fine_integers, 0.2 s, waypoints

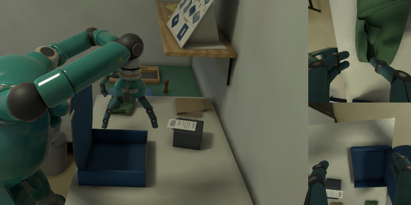R 450 -338 262, 0 0 -100, -100 3 0, 126, tips 0 -75 146, 12 74 147, -12 74 147. L 349 248 91, -15 0 -99, 98 -9 -15, 42, tips 0 30 146, 12 -29 147, -12 -29 146. Base. Camera 474 -1246 765, 4 90 -43, 100 -3 4
44959,-33849,26203,21839,-22577,13,12610,0,-7488,14559,1151,7362,14674,-1152,7362,14675,34897,24777,9078,-22464,-20451,1741,4225,0,3015,14559,1151,-2925,14659,-1151,-2915,14649,0,0,0

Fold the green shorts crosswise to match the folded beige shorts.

44951,-33820,26192,21808,-22605,11,12610,0,-7487,14559,1152,7360,14675,-1151,7360,14675,35686,23858,5464,-22506,-20457,1684,4196,0,3044,14559,1151,-2982,14669,-1151,-2905,14655,1,16,1
